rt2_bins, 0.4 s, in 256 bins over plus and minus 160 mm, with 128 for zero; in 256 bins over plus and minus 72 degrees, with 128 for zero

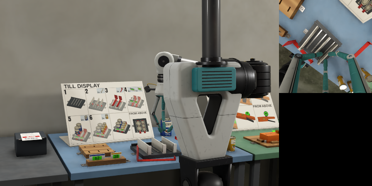R 508 -156 919, -4 -2 -100, 11 -99 1, 23, tips 0 -19 199, 15 9 199, -15 9 199. Base. Camera -892 672 1298, 89 -44 -14, -45 -89 2

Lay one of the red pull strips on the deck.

0 132 58 127 129 126 149 221 128 128 128 128 128 128 128 128 128 128 128 128
